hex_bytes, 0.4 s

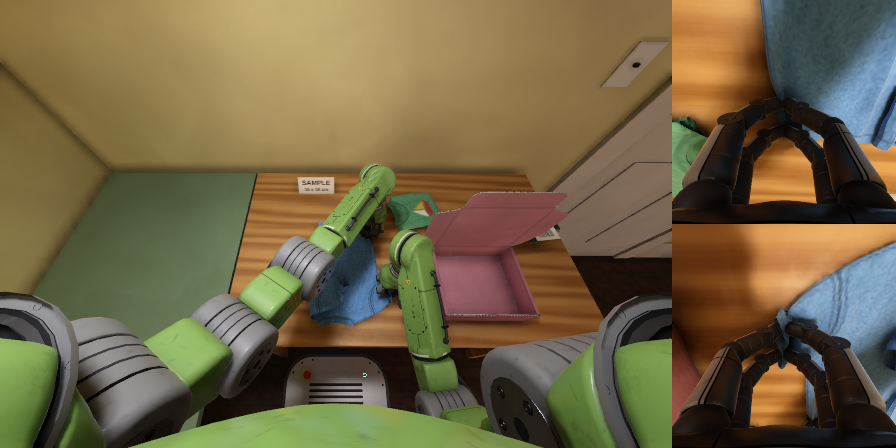R 160 737 245, 0 100 0, -100 0 0, 0, tips 18 -7 147, 18 8 146, -18 5 147, -18 -9 147. L 105 736 445, 0 100 0, -100 0 0, 0, tips 19 4 148, 18 -10 147, -18 -5 146, -18 4 147. Base. Head 0 57. Camera 753, 0 84 54, 100 0 0

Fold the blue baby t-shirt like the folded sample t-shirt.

800800800800800800FFF8008008008008008008008008008008008008087C87EB80083C800CD6801A878FF80052597C80051E97B800AE8978800800800800800
